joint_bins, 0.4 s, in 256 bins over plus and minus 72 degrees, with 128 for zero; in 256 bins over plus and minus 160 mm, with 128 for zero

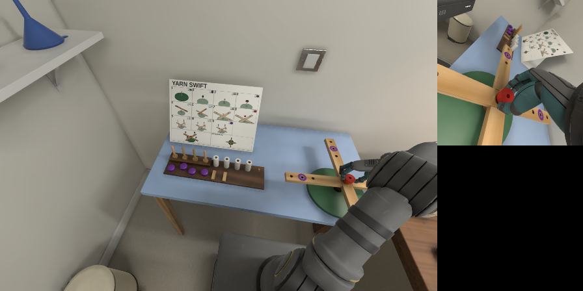R joints 35 40 -17 78 42 87 -133, 414 -245 116, 0 0 -100, 32 95 0, 28, tips 13 18 104, 19 59 105, 3 59 105. Torso joints 514. Base. Camera 16 171 682, 64 11 -76, 17 -99 0

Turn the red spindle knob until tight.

118 100 121 172 150 73 171 41 128 132 127 128 126 127 128 126 127 128 128 128 128
